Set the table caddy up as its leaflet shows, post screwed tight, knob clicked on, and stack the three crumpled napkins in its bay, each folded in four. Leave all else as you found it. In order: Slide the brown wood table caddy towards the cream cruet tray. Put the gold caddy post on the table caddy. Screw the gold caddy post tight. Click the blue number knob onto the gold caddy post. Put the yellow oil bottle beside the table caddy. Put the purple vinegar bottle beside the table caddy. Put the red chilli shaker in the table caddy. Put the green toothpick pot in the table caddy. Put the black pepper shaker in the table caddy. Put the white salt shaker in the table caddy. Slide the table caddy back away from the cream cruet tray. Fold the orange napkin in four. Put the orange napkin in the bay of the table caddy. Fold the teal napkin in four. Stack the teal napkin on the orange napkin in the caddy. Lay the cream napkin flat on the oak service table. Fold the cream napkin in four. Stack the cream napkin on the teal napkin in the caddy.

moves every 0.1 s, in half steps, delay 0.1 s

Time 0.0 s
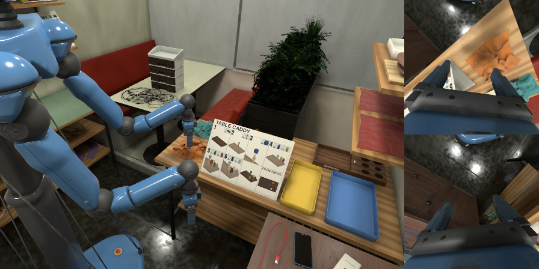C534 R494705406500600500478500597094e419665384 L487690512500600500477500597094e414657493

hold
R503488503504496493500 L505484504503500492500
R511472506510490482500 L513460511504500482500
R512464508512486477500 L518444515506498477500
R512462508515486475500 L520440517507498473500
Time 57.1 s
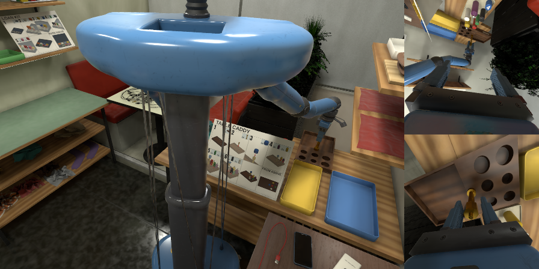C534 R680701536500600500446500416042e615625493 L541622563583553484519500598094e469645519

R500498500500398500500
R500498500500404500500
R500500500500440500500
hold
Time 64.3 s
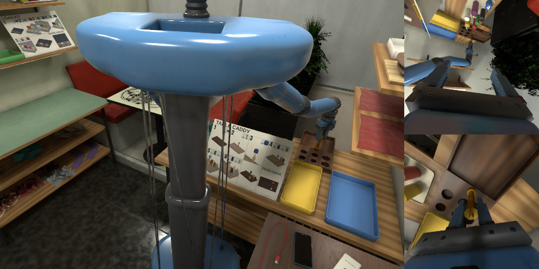C534 R680701536500600499599500514027e616624494 L541621563583553484519500598094e469645519

R497506501502558501500
hold
hold
hold
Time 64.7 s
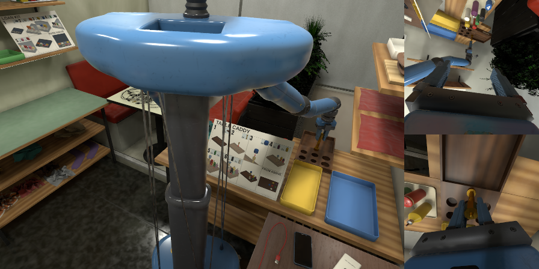C534 R680701536500600499599500489027e616624494 L541621563583553484519500598094e469645519

R497506501503542499500
R497506501503580499500
R497506501502558501500
hold
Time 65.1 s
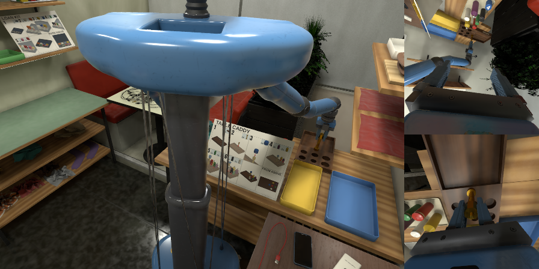C534 R680701536500600499589500455027e616625493 L541621563583553484519500598094e469645519

hold
R499506502502500501500
hold
hold
R500502500502498501515
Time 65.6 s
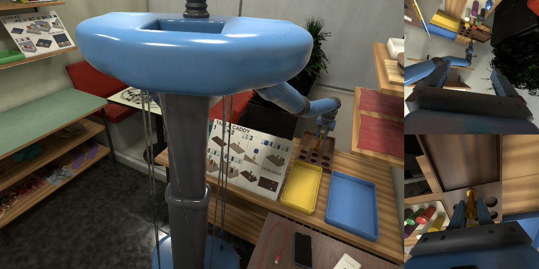C534 R680701536500600500587500451027e616624493 L541621563583553484519500598094e469645519

R500500500
R500498500
hold
hold
